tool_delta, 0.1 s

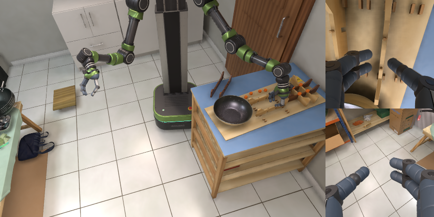R -523 939 949, -19 57 -80, -97 0 24, 32, tips 0 -25 146, 12 24 147, -12 24 147. L 611 1114 947, -5 99 12, 35 13 -93, 24, tips 0 21 145, 12 -20 147, -12 -19 146. Base. Camera 1206, -6 76 65, 100 8 0

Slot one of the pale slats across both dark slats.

R500500500500500500501t500500501i500500500m500500500 L498506537500500500499t500500500i500500500m500500500 B500500500
